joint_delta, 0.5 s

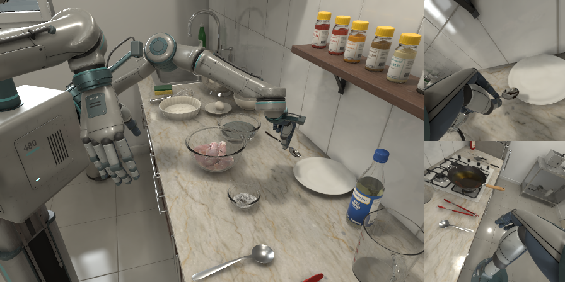R joints 150 33 74 110 76 121 -81, 415 -45 1228, 14 36 -92, 42 -87 -27, 93, tips 15 -10 122, 21 103 119, 4 105 123, -13 105 119, -28 101 98. L joints 127 29 27 66 74 84 -105, 668 398 1034, 4 1 -100, -27 -96 -3, 0, tips 16 -41 123, 17 -57 121, 7 -34 71, -8 -29 64, -17 -31 57. Torso joints 818. Camera 713 -445 1545, -28 80 -52, 94 33 0

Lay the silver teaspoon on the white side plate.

L401545561471409231715500t501489496i501507498m500501499r500500499l501500501
